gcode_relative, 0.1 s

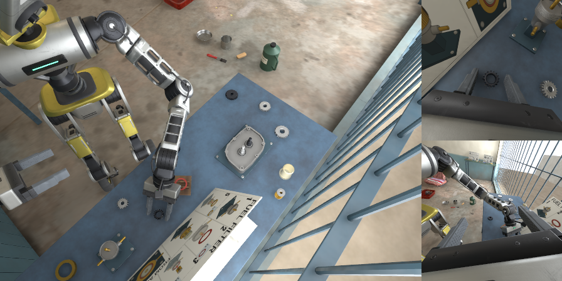R 428 -56 316, -23 94 -24, 87 31 38, 110. L 581 98 17, 47 -48 -74, -72 -70 0, 56. Base. Camera 821 162 905, -40 23 -89, 48 88 1

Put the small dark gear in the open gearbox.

T2 G91 G1 X0.0 Y0.0 Z0.0 A0.0 B0.0 C0.0 S16.2
